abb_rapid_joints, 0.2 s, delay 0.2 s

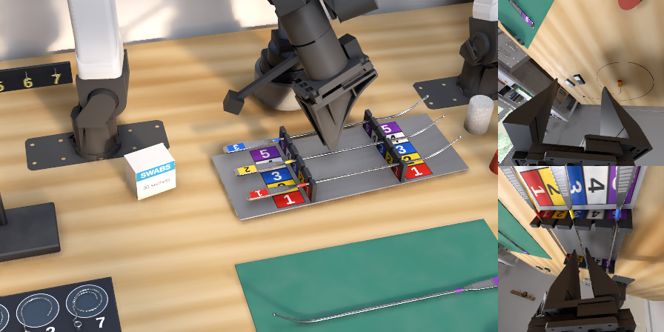R joints 78 -2 127 27 101 -23, 177 3 48, 28 41 -87, -94 -7 -34, 16. L joints -8 -24 131 42 86 34, 319 299 106, 52 0 -86, -56 75 -34, 75. Camera 978 -342 785, -71 21 -67, 26 97 3
T_ROB_R: MoveAbsJ [77.6,-2.2,127.2,27.0,100.9,-23.1], vmax, fine, tool0;
T_ROB_R: g_MoveTo 15.7;
T_ROB_L: MoveAbsJ [-8.1,-24.2,131.0,42.3,85.7,34.1], vmax, fine, tool0;
T_ROB_L: g_MoveTo 75.0;

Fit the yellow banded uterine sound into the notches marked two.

T_ROB_R: MoveAbsJ [78.0,-2.1,127.8,26.2,101.6,-22.7], vmax, fine, tool0;
